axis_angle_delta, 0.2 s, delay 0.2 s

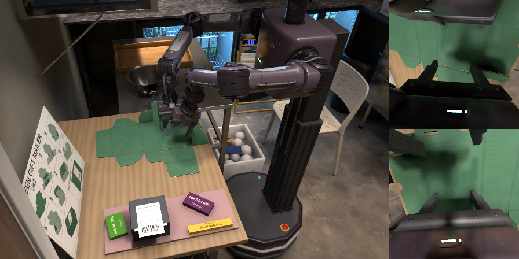R 497 -82 16, 0 15 -99, 100 1 0, 80. L 488 14 51, 34 1 -94, -94 -1 -34, 80. Base. Camera 679 1021 955, -19 -73 -65, -97 23 3

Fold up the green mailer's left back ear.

right position: 0.0 0.1 -1.6; rotation: 0.98 -0.12 -0.17 0.2; gripper: 8.0
left position: 7.3 6.5 0.5; rotation: -0.08 -1.00 0.06 2.0
base: 0.0 0.0 0.0
